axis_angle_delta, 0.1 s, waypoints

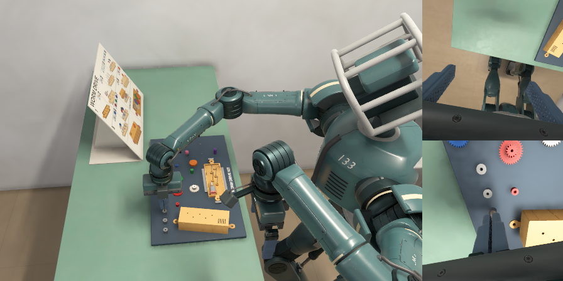R 574 -107 57, 0 0 -100, -100 -1 0, 2. L 359 208 326, 0 0 -100, 0 -100 0, 110. Base. Camera 544 720 1047, -10 -74 -66, -99 11 2

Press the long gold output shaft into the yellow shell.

right position: 0.0 0.0 3.1; rotation: -0.26 -0.06 0.96 0.4; gripper: 0.0
left position: 0.0 0.0 0.0
base: 0.0 0.0 0.0
